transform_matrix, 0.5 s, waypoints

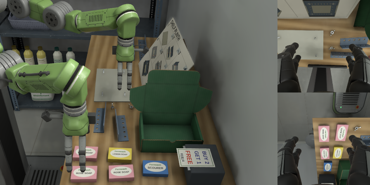R 352 -395 141, 0 0 -100, -2 100 0, 126, tips 18 -72 147, 18 72 147, -18 72 147, -18 -72 147. L 486 -12 141, 0 0 -100, 1 -100 0, 126, tips 18 72 147, 18 -72 147, -18 -72 147, -18 72 147. Base. Camera 467 -964 791, 7 79 -61, 100 -4 6
right matrix: -1.000 -0.020 -0.001 0.352 -0.020 1.000 0.002 -0.395 0.001 0.002 -1.000 0.141; gripper: 0.126; thumb: 0.018 -0.072 0.147; index: 0.018 0.072 0.147; middle: -0.018 0.072 0.147; ring: -0.018 -0.072 0.147
left matrix: 1.000 0.015 -0.001 0.486 0.015 -1.000 0.002 -0.012 -0.001 -0.002 -1.000 0.141; gripper: 0.126; thumb: 0.018 0.072 0.147; index: 0.018 -0.072 0.147; middle: -0.018 -0.072 0.147; ring: -0.018 0.072 0.147
base: 0.000 0.000 0.000

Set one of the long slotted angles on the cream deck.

right matrix: -0.964 -0.268 -0.001 0.377 -0.268 0.964 -0.003 -0.376 0.002 -0.002 -1.000 0.134; gripper: 0.091; thumb: 0.018 -0.056 0.147; index: 0.018 0.050 0.147; middle: -0.018 0.050 0.147; ring: -0.018 -0.050 0.147
left matrix: 0.964 0.266 -0.003 0.496 0.266 -0.964 0.001 0.065 -0.003 -0.002 -1.000 0.135; gripper: 0.090; thumb: 0.018 0.056 0.147; index: 0.018 -0.049 0.147; middle: -0.018 -0.049 0.147; ring: -0.018 0.049 0.147
